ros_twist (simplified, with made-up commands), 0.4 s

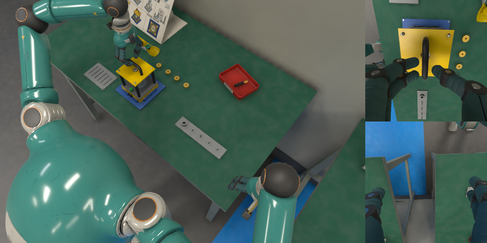R 322 -427 203, 1 1 -100, 0 100 1, 126, tips 0 -75 146, 12 74 147, -12 74 147. L 468 211 202, 0 -2 -100, 100 -4 0, 19, tips 0 17 144, 12 -19 145, -12 -18 145. Base. Camera 97 -376 968, 33 31 -89, 65 -76 -2

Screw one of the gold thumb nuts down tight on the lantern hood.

right_twist: {linear: {x: 0.000, y: 0.000, z: 0.000}, angular: {x: 0.00, y: 0.00, z: 0.00}}
right_gripper: {position: 0.126}
right_thumb: {thumb_x: 0.000, thumb_y: 0.000, thumb_z: 0.000}
right_index: {index_x: 0.000, index_y: 0.000, index_z: 0.000}
right_middle: {middle_x: 0.000, middle_y: 0.000, middle_z: 0.000}
left_twist: {linear: {x: 0.075, y: -0.052, z: 0.024}, angular: {x: 0.01, y: -0.02, z: -0.03}}
left_gripper: {position: 0.029}
left_thumb: {thumb_x: 0.000, thumb_y: 0.005, thumb_z: 0.004}
left_index: {index_x: 0.000, index_y: 0.000, index_z: 0.000}
left_middle: {middle_x: 0.000, middle_y: -0.003, middle_z: 0.002}
cmd_vel: {linear: {x: 0.000, y: 0.000}, angular: {z: 0.000}}
